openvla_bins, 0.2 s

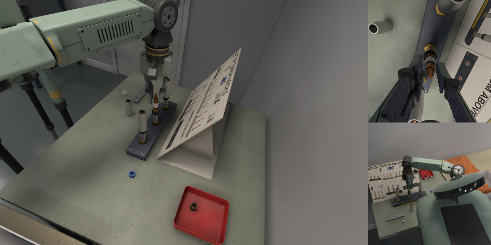R -93 -85 589, -14 69 71, 99 13 6, 21. Base. Camera 526, 14 -69 -71

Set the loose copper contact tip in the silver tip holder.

128 128 128 128 128 128 0 128 128 128
